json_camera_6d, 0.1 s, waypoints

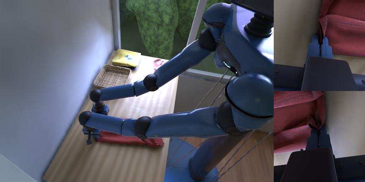R -218 187 1187, 4 72 70, -99 -8 14, 6. L -244 276 1108, 6 61 79, 99 6 -12, 7. Base. Camera 1036, 3 -66 -75
{"right": {"position": [-0.218, 0.187, 1.187], "rotation": [-0.159, 0.692, -0.704, -0.987, -0.081, 0.142], "gripper": 0.006}, "left": {"position": [-0.244, 0.276, 1.108], "rotation": [0.118, -0.790, 0.601, 0.991, 0.058, -0.118], "gripper": 0.007}, "base": [0.000, 0.000, 0.000]}

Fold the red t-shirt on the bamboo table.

{"right": {"position": [-0.215, 0.190, 1.189], "rotation": [-0.160, 0.697, -0.700, -0.986, -0.082, 0.144], "gripper": 0.007}, "left": {"position": [-0.241, 0.279, 1.110], "rotation": [0.117, -0.791, 0.600, 0.991, 0.055, -0.121], "gripper": 0.008}, "base": [0.000, 0.000, 0.000]}
